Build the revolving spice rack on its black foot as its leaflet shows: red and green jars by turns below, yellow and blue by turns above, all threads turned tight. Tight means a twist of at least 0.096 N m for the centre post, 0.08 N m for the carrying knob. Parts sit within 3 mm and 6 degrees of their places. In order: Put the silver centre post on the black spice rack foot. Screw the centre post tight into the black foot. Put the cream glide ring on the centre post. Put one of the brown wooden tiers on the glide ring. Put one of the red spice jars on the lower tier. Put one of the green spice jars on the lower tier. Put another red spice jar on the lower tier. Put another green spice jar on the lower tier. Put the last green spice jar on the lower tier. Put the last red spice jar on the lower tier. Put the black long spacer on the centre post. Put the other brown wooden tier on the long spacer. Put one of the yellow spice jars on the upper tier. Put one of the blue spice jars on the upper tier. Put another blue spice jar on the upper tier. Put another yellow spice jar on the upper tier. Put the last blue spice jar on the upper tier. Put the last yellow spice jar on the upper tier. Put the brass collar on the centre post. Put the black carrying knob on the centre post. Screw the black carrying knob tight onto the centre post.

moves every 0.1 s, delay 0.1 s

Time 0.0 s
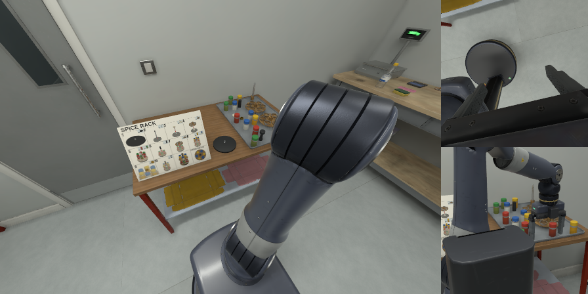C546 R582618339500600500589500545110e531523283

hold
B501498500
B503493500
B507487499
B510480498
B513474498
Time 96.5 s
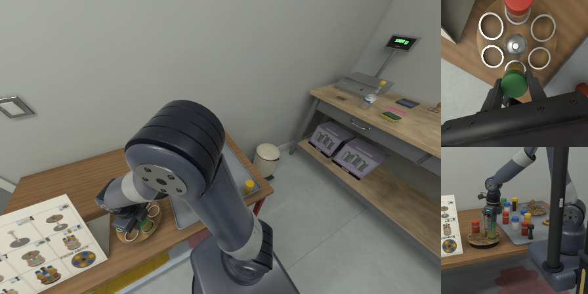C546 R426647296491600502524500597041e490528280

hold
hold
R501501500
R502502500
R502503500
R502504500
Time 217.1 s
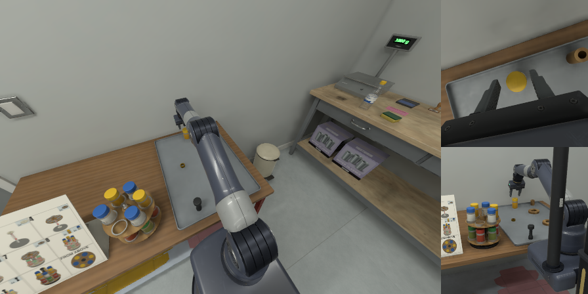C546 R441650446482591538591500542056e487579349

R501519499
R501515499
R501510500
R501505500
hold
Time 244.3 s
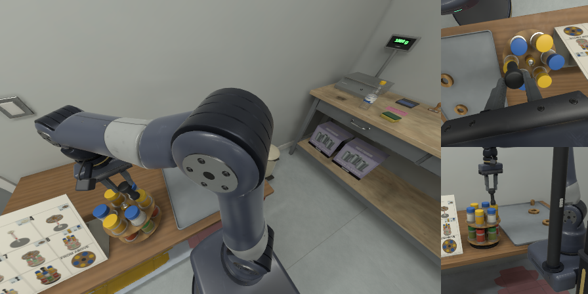C546 R420601306501600500425500434033e498526280

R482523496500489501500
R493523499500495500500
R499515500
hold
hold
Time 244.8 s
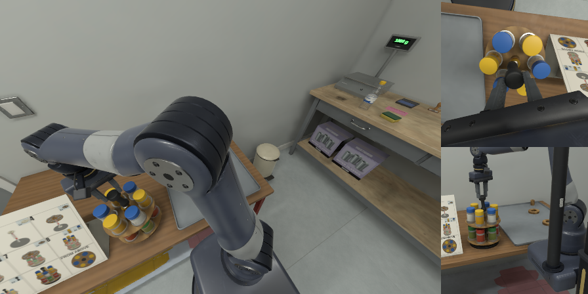C546 R413609304500600500435500424033e491528281

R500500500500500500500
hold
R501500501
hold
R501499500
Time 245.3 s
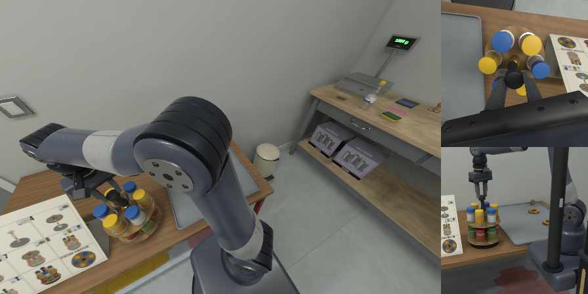C546 R413609304500600500435500424033e492528281

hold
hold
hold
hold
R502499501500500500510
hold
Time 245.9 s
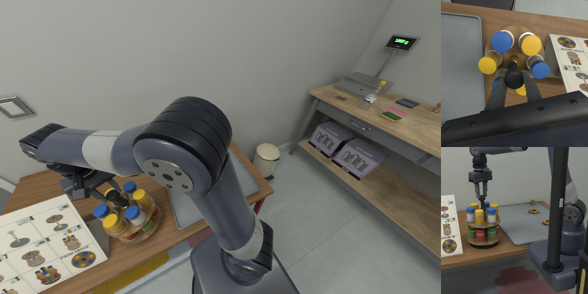C546 R413609304501600500435501424038e492528281

R502503500
R502509500
R501510500
R501508500499500501492
R502506500
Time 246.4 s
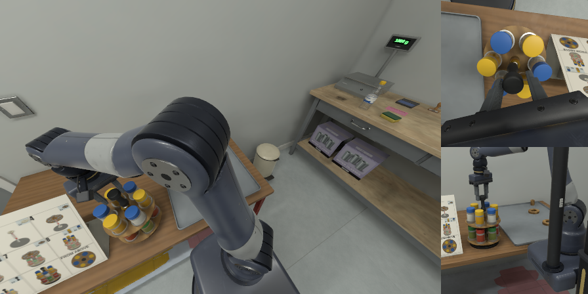C546 R413612304500600500435500424041e491528282

R502504500500500500500
R501503500
hold
hold
R501501500500500500490
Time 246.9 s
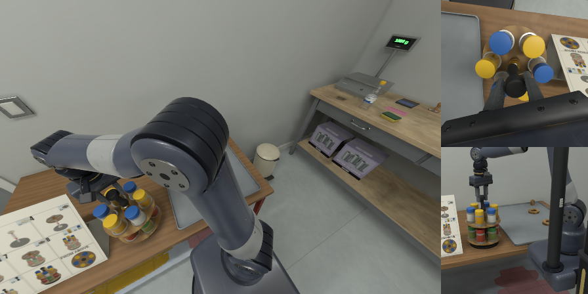C546 R413614304500600500435500424035e490528282

R501501500500500500490
R502501500500500500490
hold
hold
hold
R501498500
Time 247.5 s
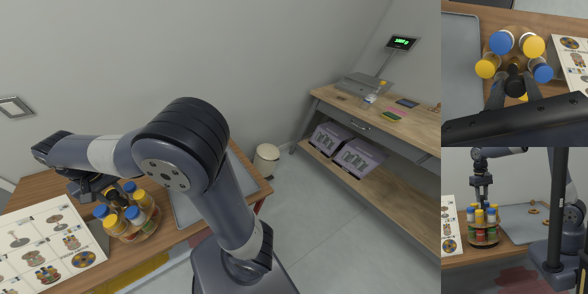C546 R413614304500600500435500424034e491528282

R501495500
R501493500
R502493500
hold
R501498500
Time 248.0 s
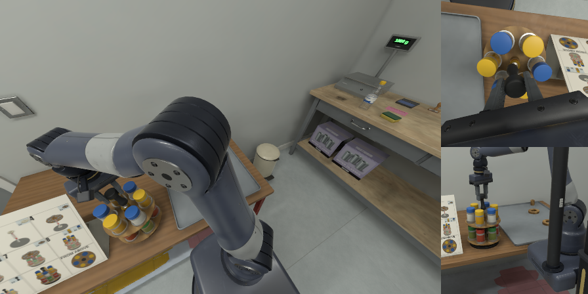C546 R413611304500600500435500424034e491528281

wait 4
R502499501
hold
hold
hold
R502499498498500505500
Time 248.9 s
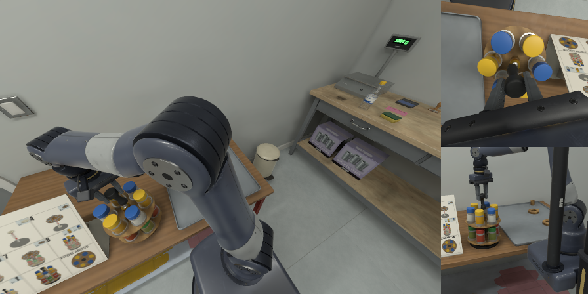C546 R413611304500600500435500424034e491528282

R503499497496500509500
R503498499497500507500
hold
hold
R501500500
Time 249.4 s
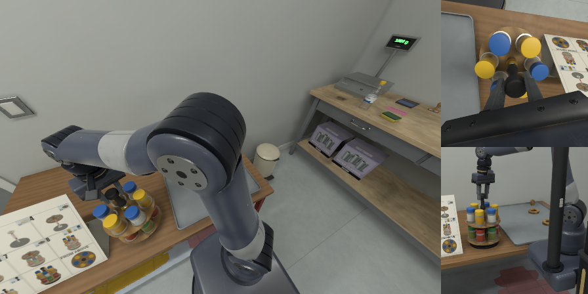C546 R414611304491600496436492424034e496526281

hold
R501501500
R500503500
R500504500
R500504500
R501503500
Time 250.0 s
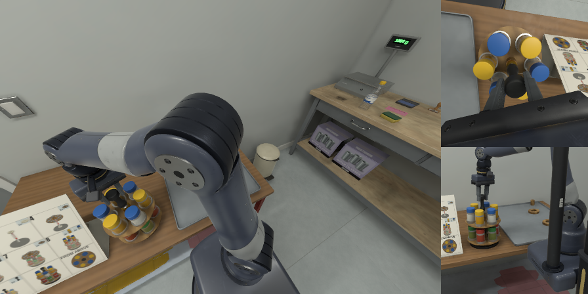C546 R413613304492600496436492424034e495527281

R502502500
R502502501
R501503501
R501504500
R501504500
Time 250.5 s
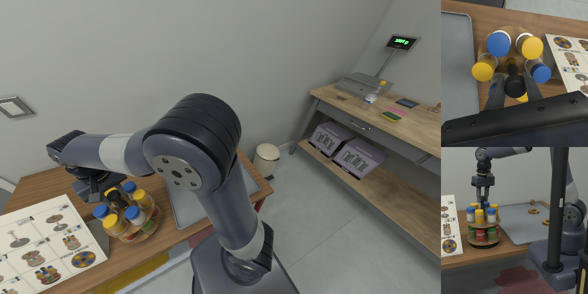C546 R414615304492600496436492424034e494527281

hold
hold
R501500500500500500511
hold
hold
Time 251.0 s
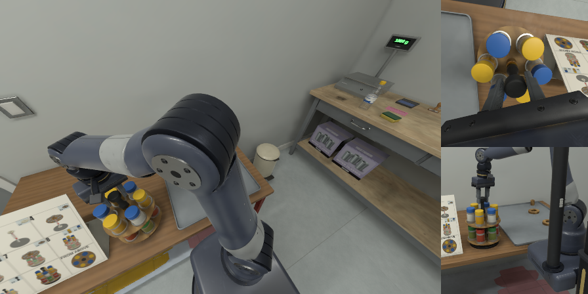C546 R414616304492600496436492424045e494527282

hold
hold
R500498502502501496500
R500497503504501492483
R500498502503500493500
hold
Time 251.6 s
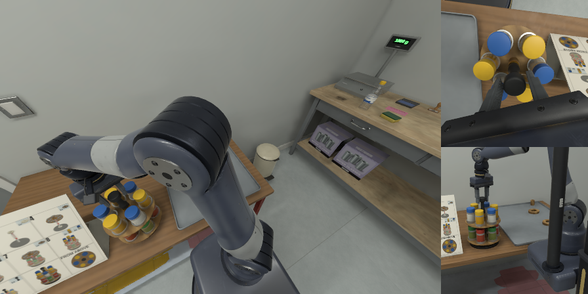C546 R413615304500600500435500424035e490528282

hold
hold
hold
R502500500500517500490
R502500500500535500500
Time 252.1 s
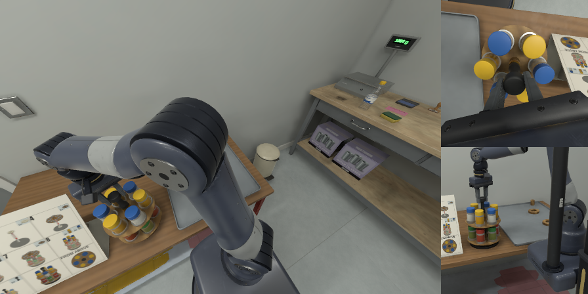C546 R413615304500600500427500431034e490528282

R502500500500547500500
R501500500500555500500
R501500499500557500500
R501500499500558500500
R501500500500559501500
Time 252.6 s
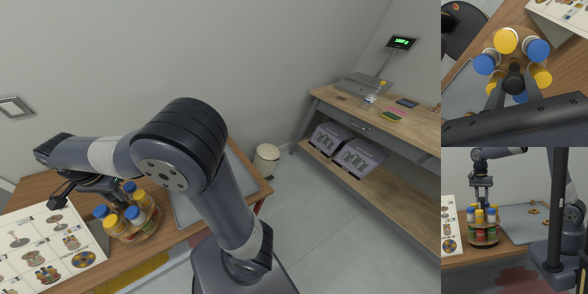C546 R413615304500600500403500523034e490528282

R501500500500560501500
R501500500500559501500
R501500500500559501500
R500500500500558501500
R500500500500559501500
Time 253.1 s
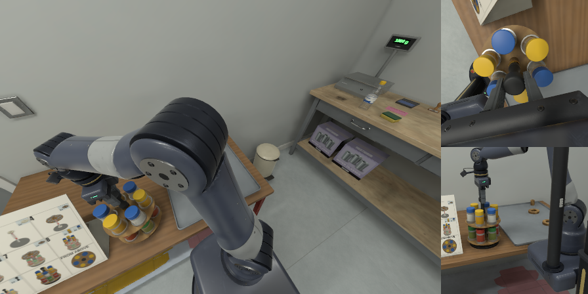C546 R413615304500600500477500597034e490528282

R500500500500559501500
R501500500500559501500
R501500500500558501500
R500500501500558501500
R500500501500558500500
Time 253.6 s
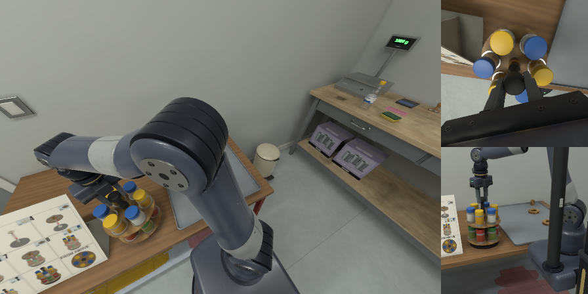C546 R413615304500600500576500565034e490528282

R501500501500559500500
R501500501501559500500
R501500501501559500500
R501500501500559500500
R501500501500559501500
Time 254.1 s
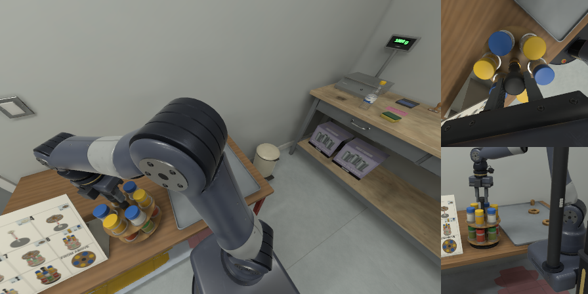C546 R413615304500600499593500462034e490528282

R501500500501559500500
R501500500500557500500
R502500501500552501500
R502500501500543500510
R502500500500524500509
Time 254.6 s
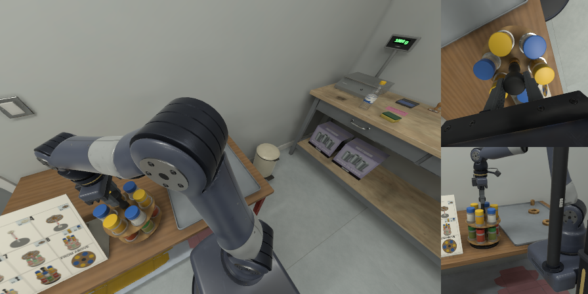C546 R413615304500600499520499402034e490528282

R502500500
R502500500501501500500
hold
hold
hold
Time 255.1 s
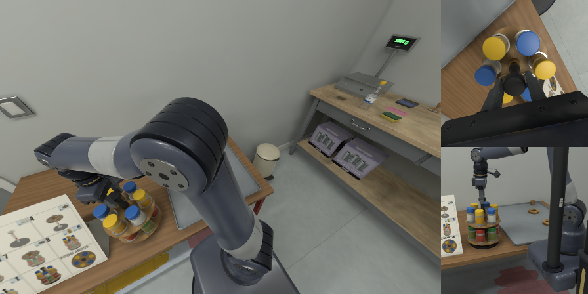C546 R414615304500600500512500401043e490528282

hold
R501499500500497500500
R501499500500483500500
R501499500500466500500
R501499500500453500500
R501499501500445500500
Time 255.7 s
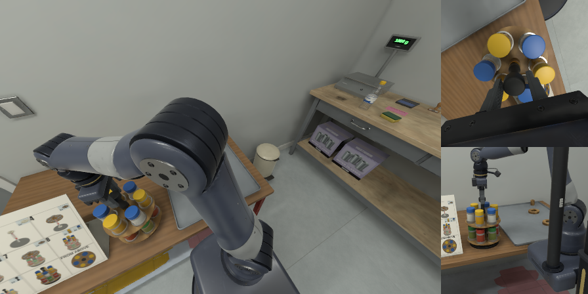C546 R413615304500600500545500411043e490528282

R501500501500442500500
R501500500500442500500
R501499500500441500500
R501499500500441500500
R502499500500441499500
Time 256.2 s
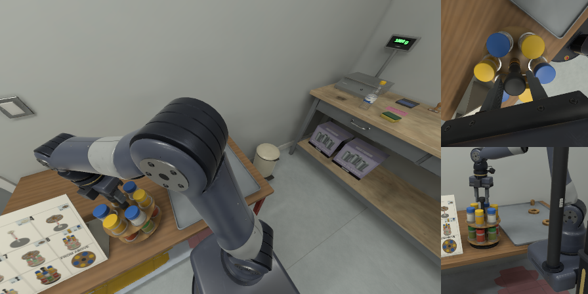C546 R413615304500600500600500498043e490528282

R502500500500441499500
R501500500500441500500
R501499500500442500500
R501499500500441500500
R501499500500441500500
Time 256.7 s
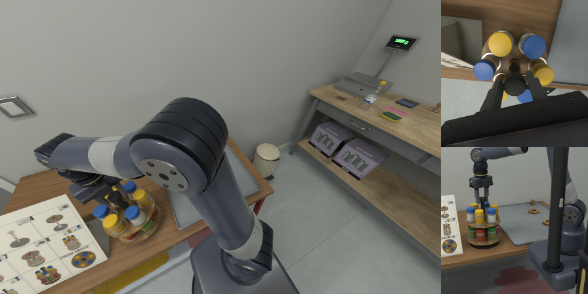C546 R413615304500600500546500589043e490528282

R502500501500442500500
R502499501500442500500
R501499500500442500500
R501499500500441500500
R501500500501441500500
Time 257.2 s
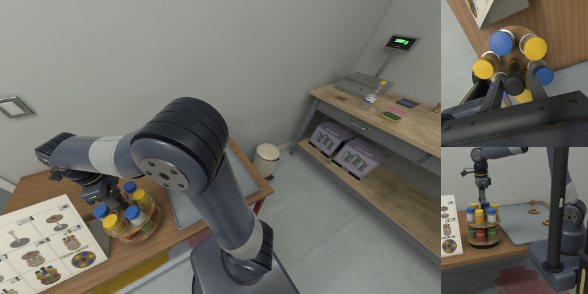C546 R413615304500600500442500581043e490528282

R501500500501443500500
R501499500500441500500
R501499500500442499500
R502499500500442500500
R501499500500443500500
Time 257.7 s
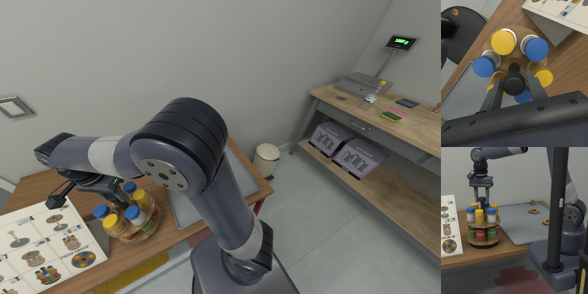C546 R413615304501600500401501485043e490528282

R501499501500449500500
R501500500500459500485
R502500500500476500500
hold
R501499500
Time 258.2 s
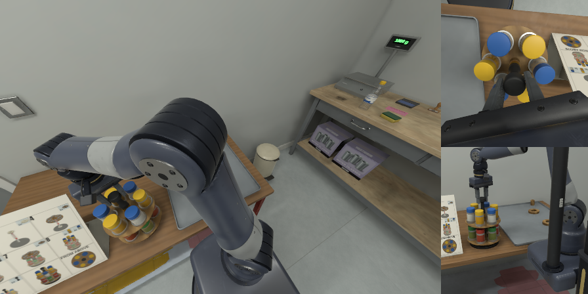C546 R413615304500600500435500424035e490528282

hold
hold
R501499500500517501490
R501499500500535501500
R501499500500548500500
R501499500500555500500
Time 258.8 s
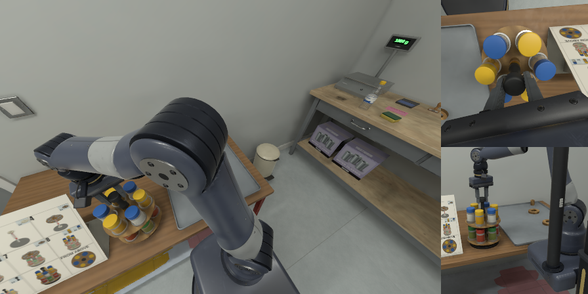C546 R413615304500600500413500451034e490528282

R501499500500557501500
R501499500500558501500
R501499500500558500500
R501499500500559500500
R501499500500559501500
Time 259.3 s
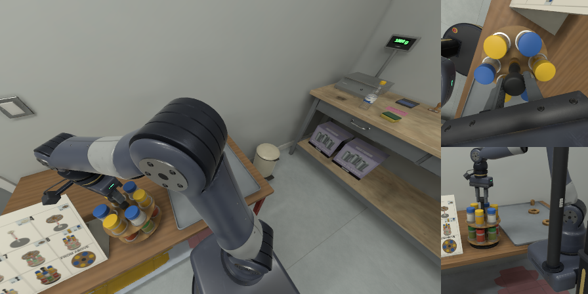C546 R413615304501600500415501553034e490528282

R501499500500559501500
R501499500500558500500
R501499500500558500500
R501499500501559501500
R501499500501559500500
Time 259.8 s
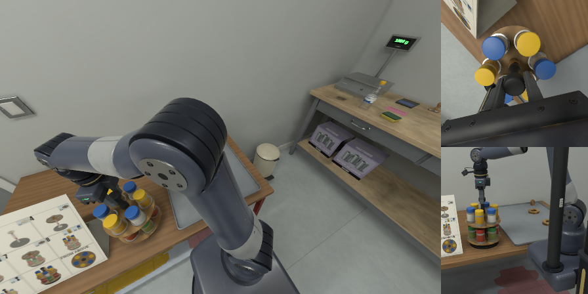C546 R413615304500600500510500600034e490528282

R501499501500558500500
R501499500500559500500
R501499500501558500500
R501499500501559500500
R501499500500558500500
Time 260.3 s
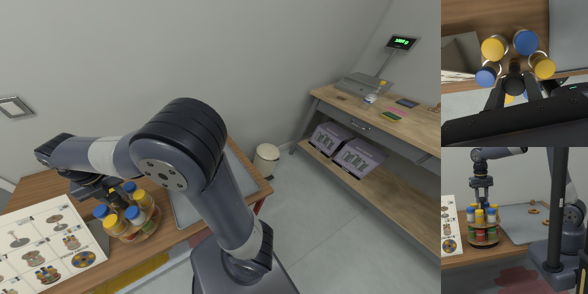C546 R413616304500600500593500538034e490528282

R501499500500559500500
R501499500500558500500
R502499500500558500500
R501499500500559500500
R501499500500558500500
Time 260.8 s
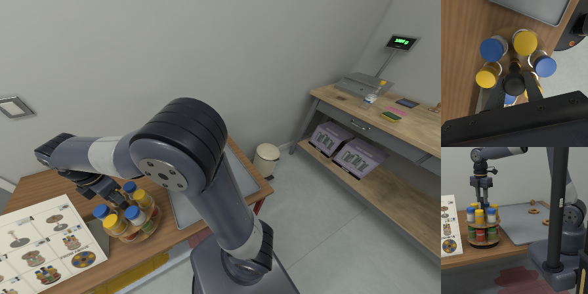C546 R413616304500600500576500435034e490528282

R501499500500552500500
R501499500500542500510
R501499500500525500509
hold
hold
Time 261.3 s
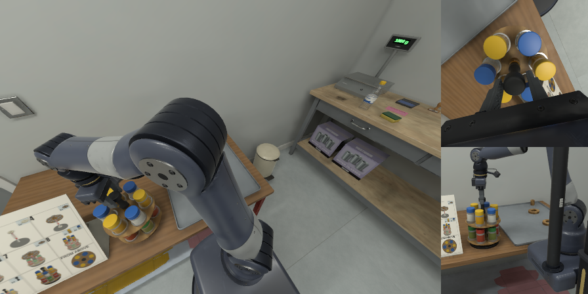C546 R413615304500600500513500401043e490528282

R502500500500497500500
R502500500500483500500
R501499500500466500500
R501499500500453500500
R501500501500446500500
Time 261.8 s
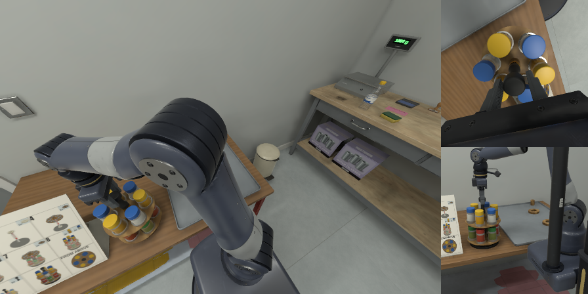C546 R413616304500600500546500411043e490528282

R501500501500443500500
R502499500500442500500
R502499500500442500500
R501499500500441500500
R501499500500441500500
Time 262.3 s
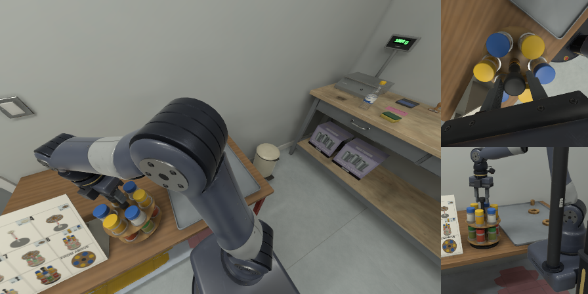C546 R413616304500600500600500499043e490528282

R501499500500442500500
R502499500500441500500
R501500500500441499500
R501500500500442499500
R501500501500441500500
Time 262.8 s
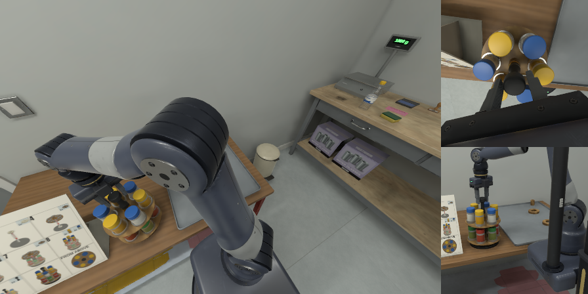C546 R413616304500600500547500588043e490528282

R502499501500440500500
R502499500500442500500
R501499500500441500500
R501499500500441500500
R501499500500443500500
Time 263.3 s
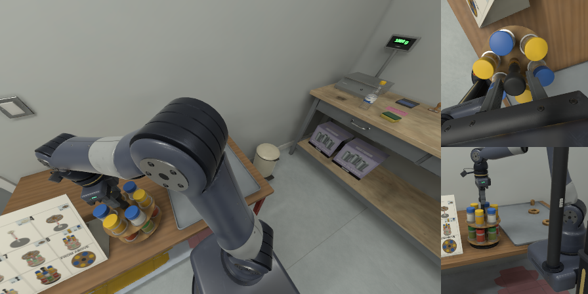C546 R413616304500600500442500581043e490528282

R501499500500442500500
R501500500500441500500
R501500500500441500500
R501499500501441500500
R501499500501442500500
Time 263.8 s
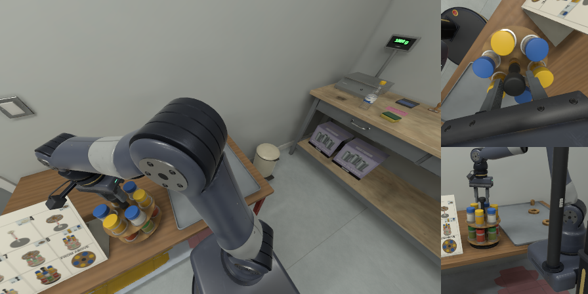C546 R413616304500600500401500486043e490528282

R502499500500449500500
R502500501500459500485
R501499501500475500500
R501499500
hold
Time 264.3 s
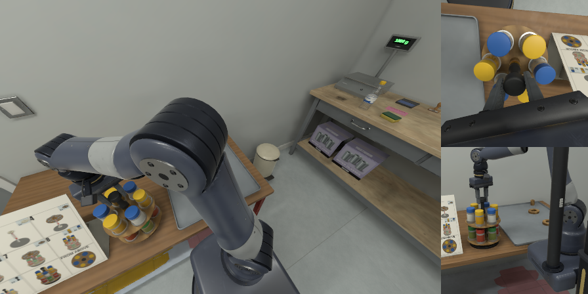C546 R413616304500600500435500424034e490528282

hold
hold
R501499500500517500490
R501499500500535500500
R501499500500547501500
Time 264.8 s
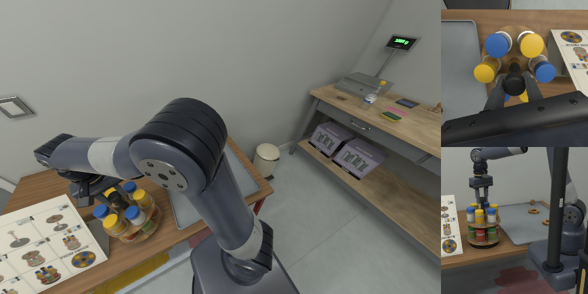C546 R413616304500600500418501443034e490528282

R501499500500554501500
R501499500500558501500
R501499500500558501500
R501499500500560501500
R501499500500559501500
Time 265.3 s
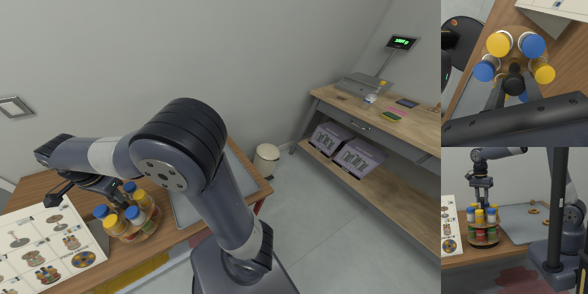C546 R413616304501600500410501544034e490528282

R501499500500559501500
R501499500500557501500
R501499500500559501500
R501499500501559501500
R501499500501558501500
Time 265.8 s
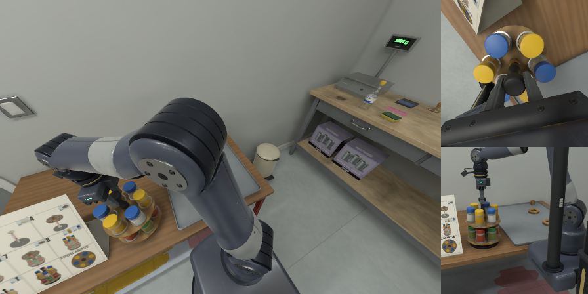C546 R413616304500600499498501600034e490528282

R501499501501558501500
R501499501501559500500
R501499500501559500500
R501499500501559500500
R501499500500559500500
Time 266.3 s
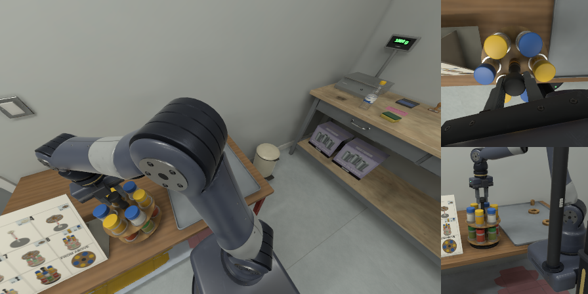C546 R413616304500600500588500547034e490528282

R501499500500558500500
R501499500500559500500
R502499500500558500500
R501499500500558500500
R501499500500559500500
